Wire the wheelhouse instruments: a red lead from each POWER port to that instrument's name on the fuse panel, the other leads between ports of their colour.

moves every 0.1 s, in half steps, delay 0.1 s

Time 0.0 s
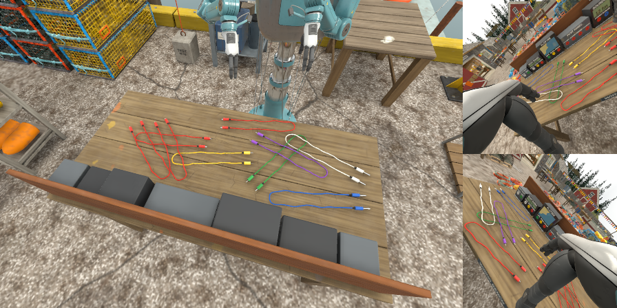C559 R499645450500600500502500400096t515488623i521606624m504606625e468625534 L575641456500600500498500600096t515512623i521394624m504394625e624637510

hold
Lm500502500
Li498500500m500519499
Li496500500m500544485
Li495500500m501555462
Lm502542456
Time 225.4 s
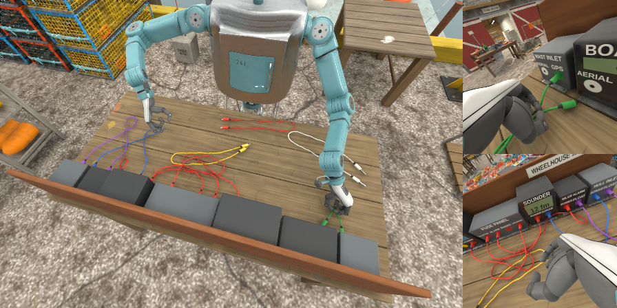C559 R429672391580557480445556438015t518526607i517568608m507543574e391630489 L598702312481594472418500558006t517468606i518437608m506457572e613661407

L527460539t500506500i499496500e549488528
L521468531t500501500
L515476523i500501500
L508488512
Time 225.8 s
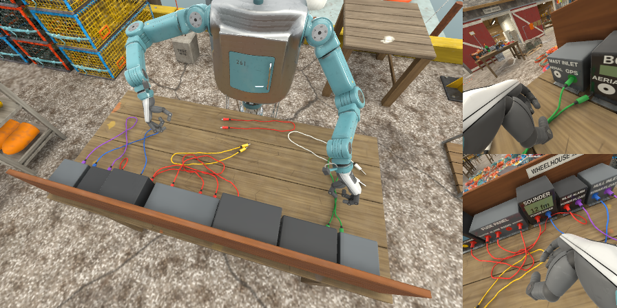C559 R429672391580557480445556438015t518526607i517568608m507543574e391630489 L602696318480594472418500558010t517471607i517435608m506457574e622659412

hold
hold
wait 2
L494500504500494500500t499506500i499494500
L484498511498488502500t499511502i499489500
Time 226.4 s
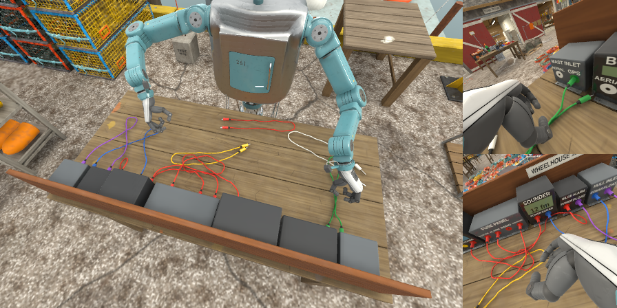C559 R429672391580557480445556438015t518526607i517568608m507543574e391630489 L602696318481594472418500557010t517471607i518435608m506457574e622659412

L471494517498482502500t498514504i498484504
L465494523498478502500t497516511i498483513
L463494525498476500500t499516514i499486516
L463496525496476500500t503518513i500485512
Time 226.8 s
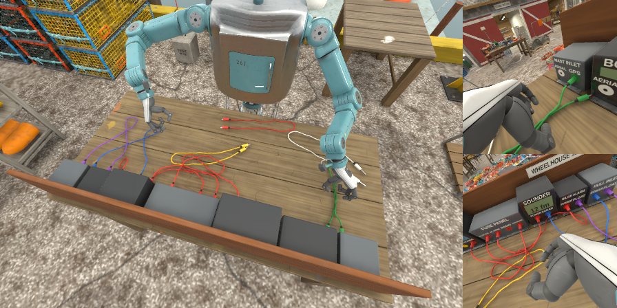C559 R429672391580557480445556438015t518526607i517568608m507543574e391630489 L595695323484593468410500543041t515491618i515413620m506457574e616663412

L469496521498480502500t503515507
L477496515498486502500t501509502i500491501
L488498508t498505500
Lt498502500
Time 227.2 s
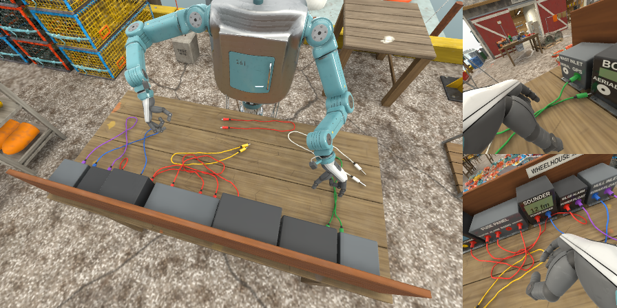C559 R429672391580557480445556438015t518526607i517568608m507543574e391630489 L590694326487592464406500534062t517505625i515400626m506457574e612665412

hold
hold
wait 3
L502500498
hold
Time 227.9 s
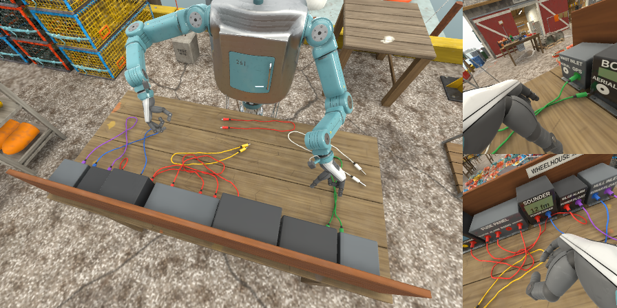C559 R429672391580557480445556438015t518526607i517568608m507543574e391630489 L590694326487593464406500534064t515507625i515399625m506457574e612665412

hold
hold
B505500500
B517500500
B529499500
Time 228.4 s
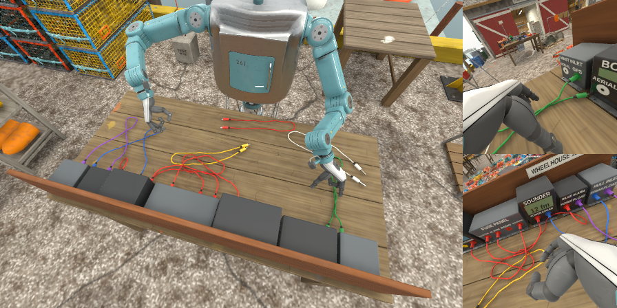C559 R429671390580557479445555438015t518526607i517568608m507543574e390630486 L590694325487592464406500534064t515507625i515399625m506457574e611665409

B535498500
B529498500
B514499500
L502496506500500500500
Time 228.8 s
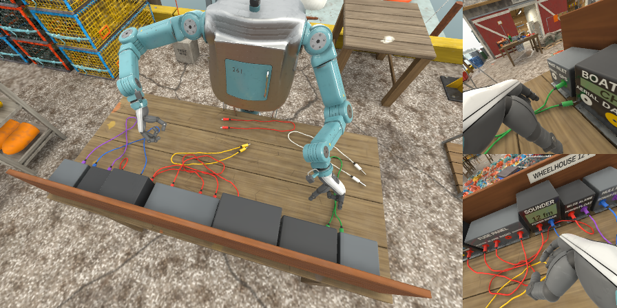C559 R424672376580557480445556438015t518526607i517568608m507543574e387630475 L585695311487593465406500534064t515507625i515399625m506457574e607665397

hold
hold
hold
hold
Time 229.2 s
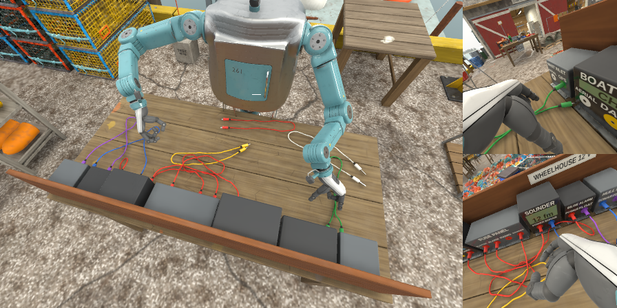C559 R425672377580557480445556438015t518526607i517568608m507543574e387630475 L586694312487593465406500534064t515507625i515399625m506457574e608665398

hold
L498508492
L495516482
L493526472
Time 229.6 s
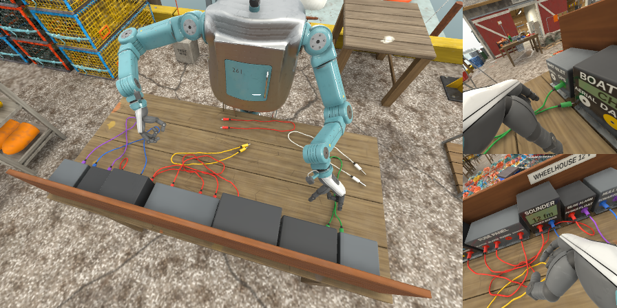C559 R425672378580557480445556438015t518526607i517568608m507543574e387630475 L585695311487593465406500534064t515507625i515399625m506457574e606665397

L491534466500502500500
L493538470
L495538478
L497534484
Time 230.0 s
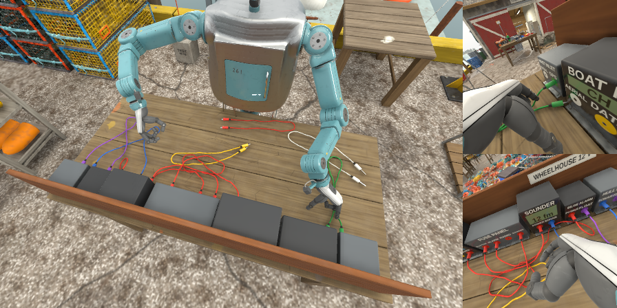C559 R425672377580557480445556438015t518526607i517568608m507543574e387630475 L584703304487593465406500534064t515507625i515399625m506457574e601666394

L496528492
L494520498
L490512502
L480506505
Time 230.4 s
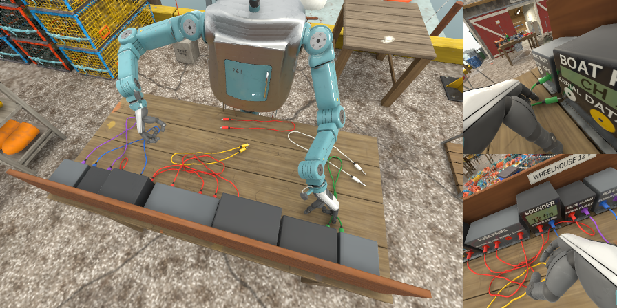C559 R425672377580557480445556438015t518526607i517568608m507543574e387630475 L583708303487593465406500534064t515507625i515399625m506457574e599666394

L470502511
L463500517
L461500521
L461500527i500501500e492508506
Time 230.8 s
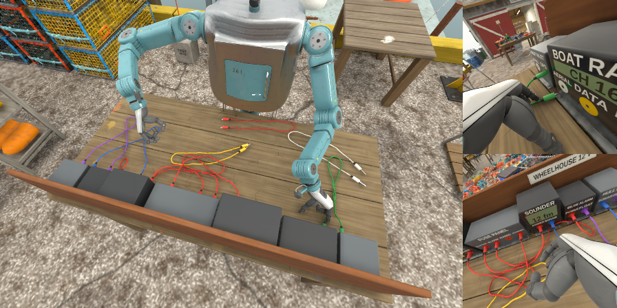C559 R425672378580557480445556438015t518526607i517568608m507543574e387630475 L575708306487593465406500534064t515507625i515399625m506457574e596668395

L463500531
L469500537
L471500541
L478500545
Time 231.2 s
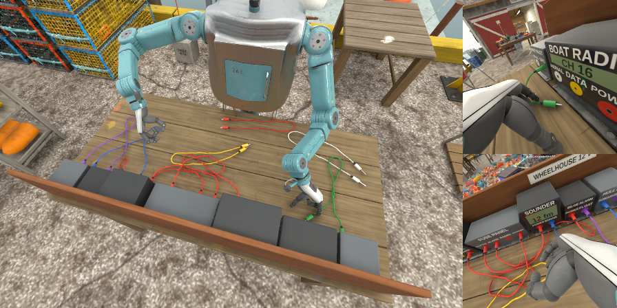C559 R425672377580557480445556438015t518526607i517568608m507543574e387630475 L569708313487593465406500535063t515507625i515400625m506457574e595671398

L484500547
L490502548
L494502548
L497500540
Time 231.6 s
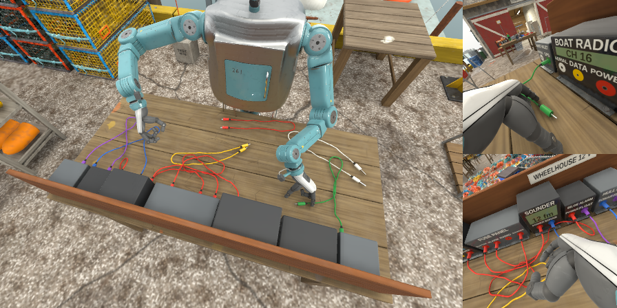C559 R425672377580557480445556438015t518526607i517568608m507543574e387630475 L566708323487593465406500535063t515507625i515400625m506457574e597674404

L499500526
L500500512
hold
hold
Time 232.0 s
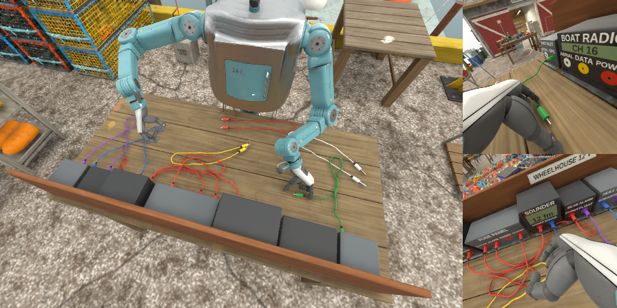C559 R425672377580557480445556438015t518526607i517568608m507543574e387630475 L566708328487593465406500534063t515507625i515400625m506457574e598675406

hold
hold
L500492500t500497500i500504500
L500482502t500491500i500510500e506494492
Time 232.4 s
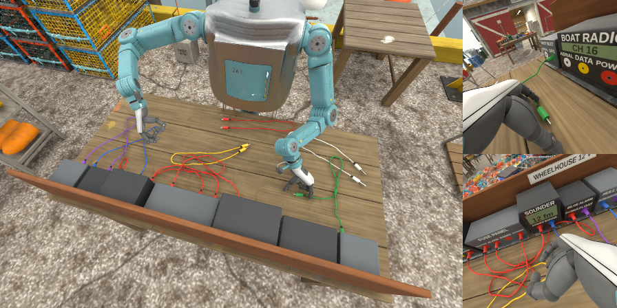C559 R425672377580557480445556438015t518526607i517568608m507543574e387630475 L566708328487593465406500535063t515507625i515400625m506457574e598675406

L500470500t500490498i500512495
L500462500500502500500t500490494i500511490
L504462498500506500500t500489488i501511483
L508470498498514500500t500489484i501510487
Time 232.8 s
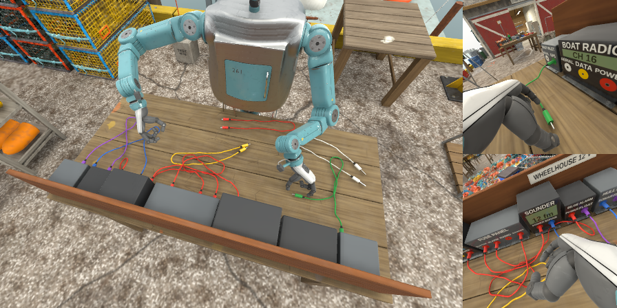C559 R425672377580557480445556438015t518526607i517568608m507543574e387630475 L566700328486593465407500536039t516492619i515418615m506457574e599673404

L516482497498528500500t500490487i501510492
L522492495498540502500t501488493i501510498
L526496493498546502500t501490497i501505499
L526498493498548502500t501496499i501505500e579462523
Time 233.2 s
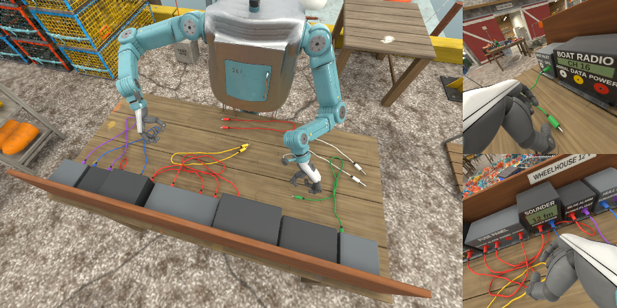C559 R425672377580557480445556438015t518526607i517568608m507543574e387630475 L569698327478592467417500556022t516480607i517429608m506457574e611669408

L526498493498548502500e579454521
L526496493498546502500t500501500e573450520
L526496493498546504500t500499500e567446518
L526498493498548504500t500497500
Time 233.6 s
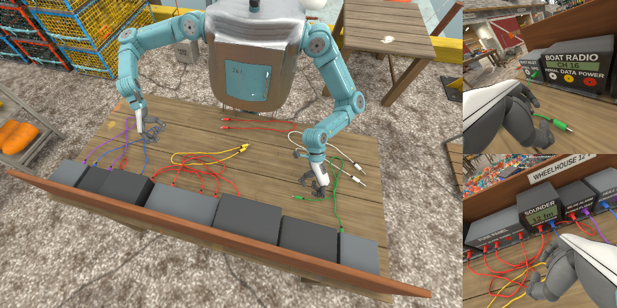C559 R425672377580557480445556438015t518526607i517568608m507543574e387630475 L574697326467591476441500581018t517477606i518433608m506457574e627659412

L524498493498548504500t500499499i500502499
L524496493500548504500t501494498i501507497m500500498
L524498493500548504500t500499500i500501500m500499500
L524498493500546504500t500499501i499497501m500500501
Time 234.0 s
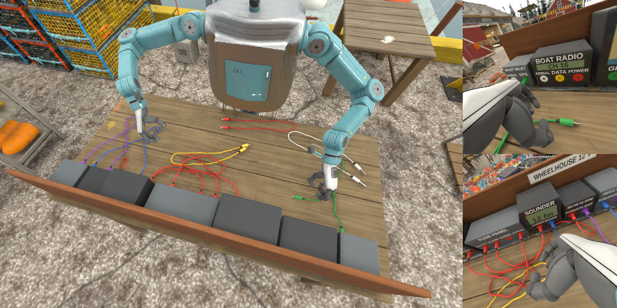C559 R425672378580557480445556438015t518526607i517568608m507543574e387630475 L580697325458590491477500597011t517473605i518437606m506457573e637646412

L524496493500546504500m500500501
L524496493500546504500
L520496493498536502500
L514498496498526502500
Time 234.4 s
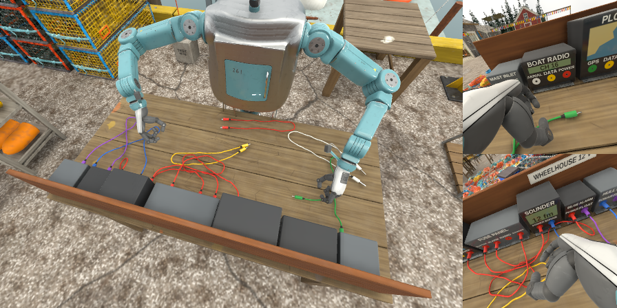C559 R425672377580557480445556438015t518526607i517568608m507543574e387630475 L585696324455589503508500600014t517474606i517432608m506457574e640637409

L506500500500514502500
hold
L498500500500502500500
hold
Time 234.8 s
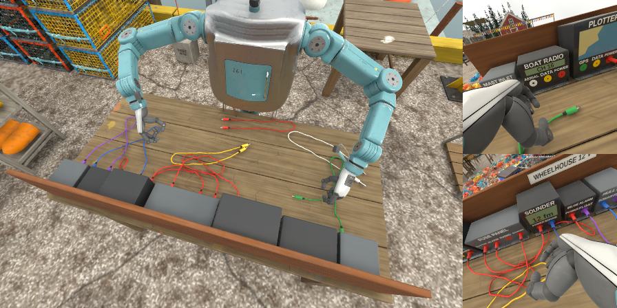C559 R425672377580557480445556438015t518526607i517568608m507543574e387630475 L585696324455589506514501599014t517474606i517432608m506457574e640637409

L500500500
hold
L494504500
L482514499502502500500
L466528499502506500500
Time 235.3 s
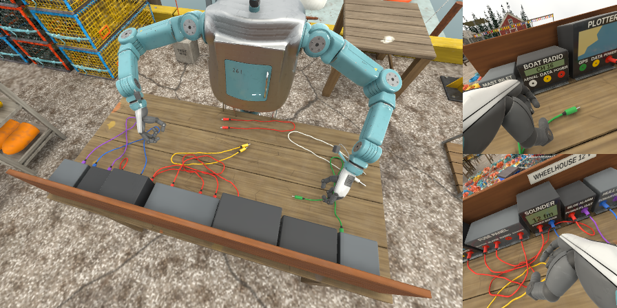C559 R425672378580557480445556438015t518526607i517568608m507543574e387630475 L584697324455589506515500599014t517474606i517432608m506457574e639639408

L448542496500508500500
L440550496500510500500
L440550496500508500500
L452544498500506500500
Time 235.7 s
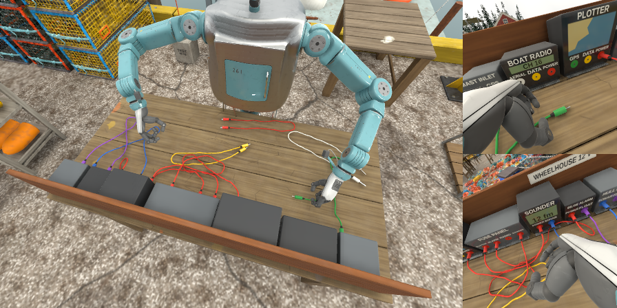C559 R425672377580557480445556438015t518526607i517568608m507543574e387630475 L574706323455589510521500598014t517474606i517432608m506457574e631649405

L468536501500504500500
L482526501
L490516502
hold
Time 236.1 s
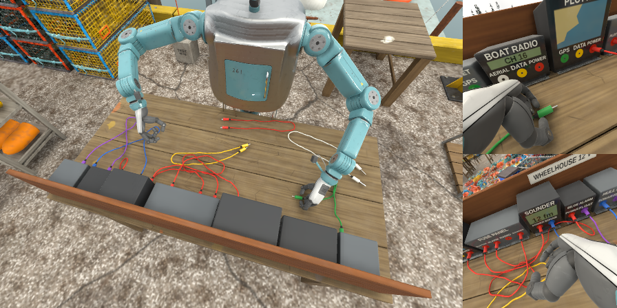C559 R425672377580557480445556438015t518526607i517568608m507543574e387630475 L567713323456589511523499597014t517474606i517432608m506457574e627653403

hold
L500502500t500499500i500501500
Lt501495500i501505500
hold
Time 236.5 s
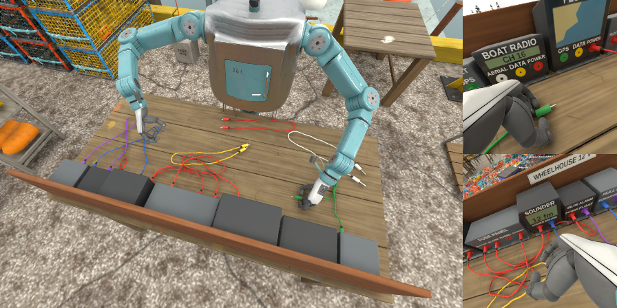C559 R425672378580557480445556438015t518526607i517568608m507543574e387630475 L567713323456589511523500597014t517473606i517433608m506457574e627653403

L500502500i500505500
Li500505500
Li500505500
Lt500498500i501505500
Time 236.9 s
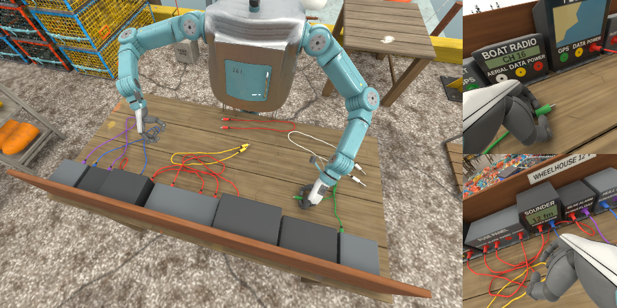C559 R425672378580557480445556438015t518526607i517568608m507543574e387630475 L567713323456589511523500597005t518468606i518440608m506457574e627653403

Lt500497500i501505500
Lt500499500i500500501
Lt500494497i501506497m500500499
Lt501485491i503514490m500500497
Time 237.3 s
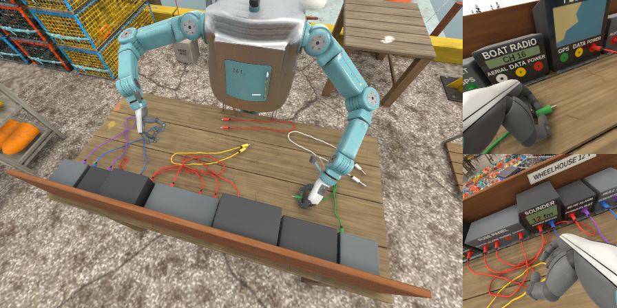C559 R425672378580557480445556438015t518526607i517568608m507543574e387630475 L567713323456589511523500597003t518467606i519442608m506457574e627653403

Lt503477485i505521484
Lt502481489i504518488m500500497
L500494500t502484492i504516491m500500497
L500488500t501488494i502513493m500500497
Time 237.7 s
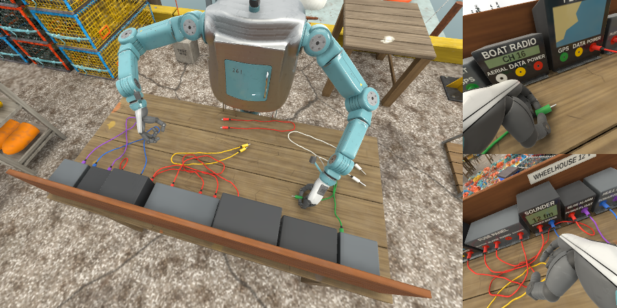C559 R425672378580557480445556438015t518526607i517568608m507543574e387630475 L567713323456589511523499597000t518465605i519443607m507457570e627653403

L502466498t501491496i502511495m500500497
L506444498t501490495m500500497
L508440498
L506450498m500500497
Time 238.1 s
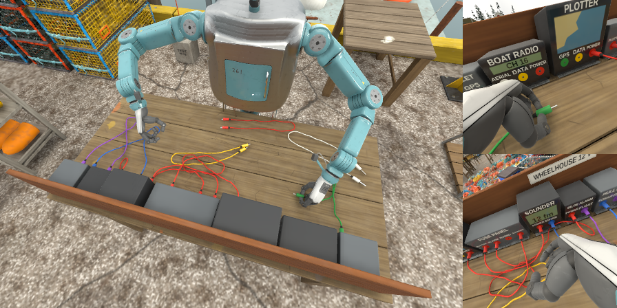C559 R425672377580557480445556438015t518526607i517568608m507543574e387630475 L568705323456589511523500597001t518466606i518443608m507457567e631648403

L504468498
hold
Li502511494m500499498
hold
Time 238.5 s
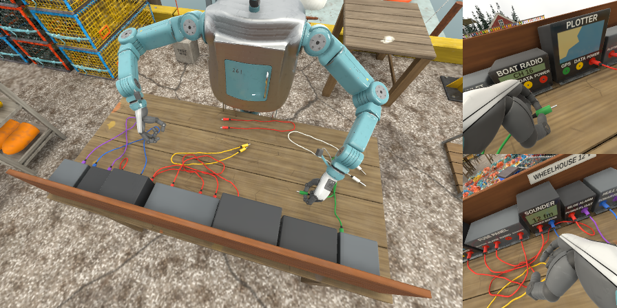C559 R425672377580557480445556438015t518526607i517568608m507543574e387630475 L569699323456589511523500597001t518466606i518443608m507456563e632646403

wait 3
L498500500
hold
hold
L500500502
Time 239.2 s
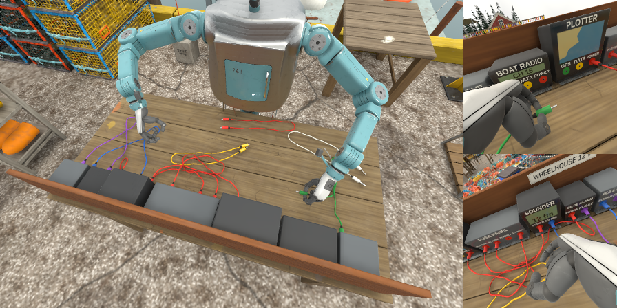C559 R425672377580557480445556438015t518526607i517568608m507543574e387630475 L568699323456589511523500597001t518466606i518443608m507456563e632647403

hold
hold
L492496502504488498500
L480492503510476496500
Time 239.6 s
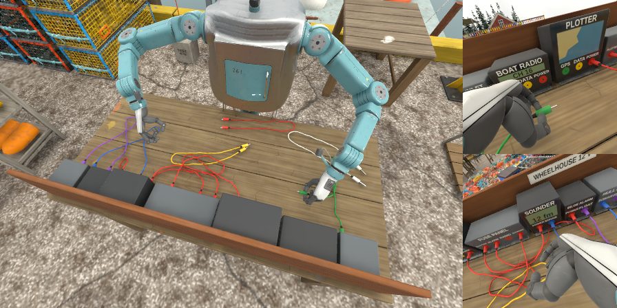C559 R425672377580557480445556438015t518526607i517568608m507543574e387630475 L567699323456589510517497598001t518466606i518443608m507456563e632647403

L468486505516460497500
L458482507520448497500t502489494i503512493m500499500
L454482506520440499500t502486493i503514491
L454486506522438503500t503484491i504516489
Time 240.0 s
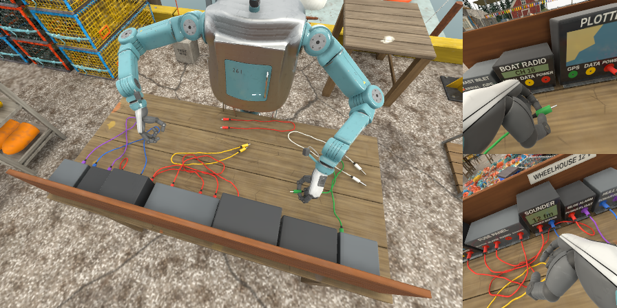C559 R425672378580557480445556438015t518526607i517568608m507543574e387630475 L558696325454588506480483596002t518465606i518443608m507455563e627651401

L454492506522438505500t503481489i504518487
L454496508522438507500t503479487i505519486
L454500508522440509500t503477485i505521484e437532474
L454502508520440511500e435528476
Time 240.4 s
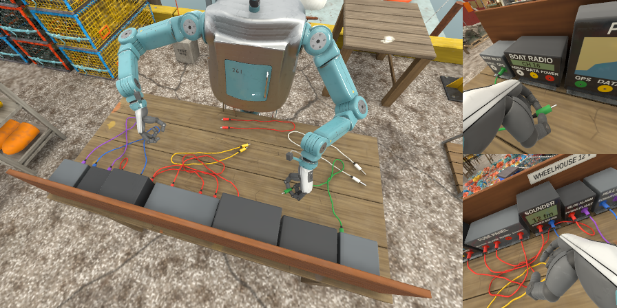C559 R425672378580557480445556438015t518526607i517568608m507543574e387630475 L548695326448585498442467575001t518465606i519443608m507455563e614659396

L454502508518440515500
L452504508517440517500t503480488i505520486
L452504508515440517500i505519486
L452508506513442518500t502484491i504516489m500500499
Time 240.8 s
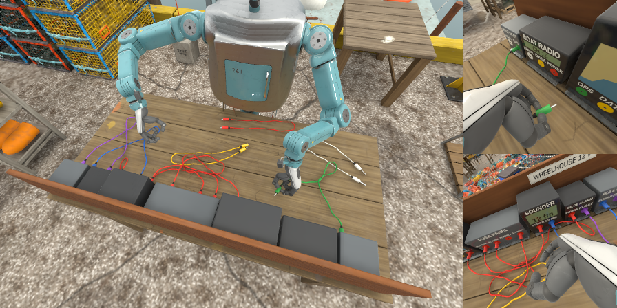C559 R425672377580557480445556438015t518526607i517568608m507543574e387630475 L539695327442580485423453544001t518465606i518443608m507455563e599666393

L458520495509452516500t502485492
L467530479506464512500t501489494i502512492
L475532459502480506500t501490495i502511493
L482530449t501489494i501512492
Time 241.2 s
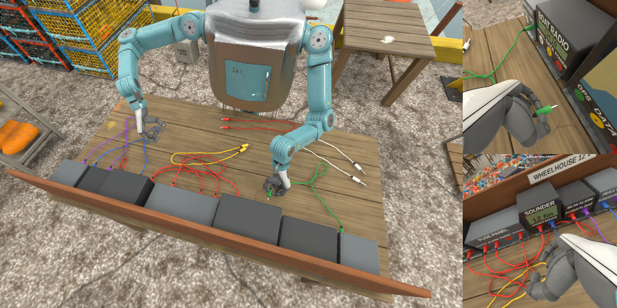C559 R425672378580557480445556438015t518526607i517568608m507543574e387630475 L532700322441576473419444520002t517466606i523444608m507455562e587669392

L488520454t503486492i499514491e479482477
L493508468t504484491i503516490m500500501
L497500484t503481489i504517488
Lt502485492i503514491m500500499
